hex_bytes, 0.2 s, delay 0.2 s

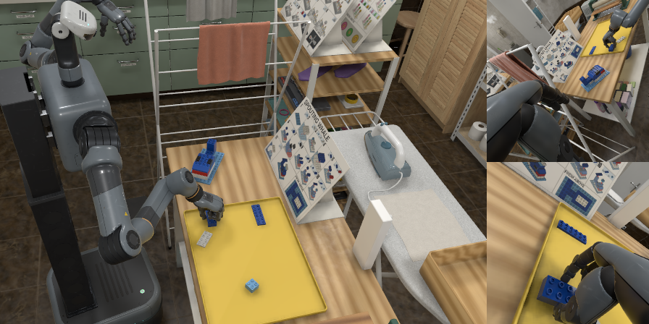R -25 1302 1103, 0 100 0, 100 0 1, 18, tips 17 22 124, 25 68 125, 6 44 75, -13 40 66. L -435 925 1671, 0 100 0, -93 0 38, 96, tips 17 13 122, 29 -106 123, 6 -107 125, -18 -107 121. Base. Camera 2129, 5 68 73, 100 -7 0

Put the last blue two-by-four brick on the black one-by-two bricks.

800800800800800800FFF7FF8B77DE7F27517C88008077DF8028047E0800800800800800800000800800800800800800800800800800800800800800800
